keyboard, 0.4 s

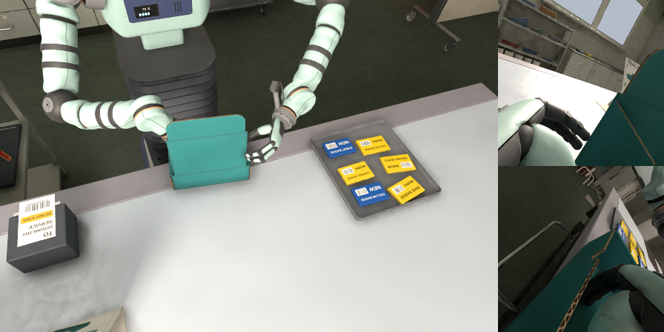R -118 746 573, 5 98 -17, 98 -1 21, 61, tips 11 3 104, 17 77 105, 3 77 105. L 16 640 526, -91 31 -27, -28 0 96, 32, tips 12 -17 104, 18 -62 105, 4 -61 105. Base. Camera 1541, 3 81 59, 100 -3 0

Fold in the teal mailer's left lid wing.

R> z2 thumb 0 -1 0 index 1 2 0 L> a6 s7 x12 thumb -1 -4 0 index 0 7 0 middle 0 7 0
